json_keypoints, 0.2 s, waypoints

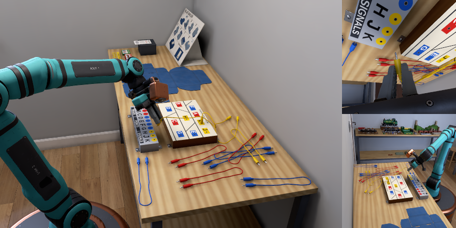R 460 44 921, 32 -48 -82, 84 54 1, 10. Camera 20 -981 1604, 37 78 -51, 90 -43 1
{"arm": {"points": [422.0, 101.1, 1018.9, 447.2, 35.4, 920.4, 472.7, 51.9, 920.7]}}

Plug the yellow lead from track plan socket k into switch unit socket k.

{"arm": {"points": [389.1, 90.3, 985.0, 427.6, 22.6, 893.1, 443.7, 34.5, 893.3]}}
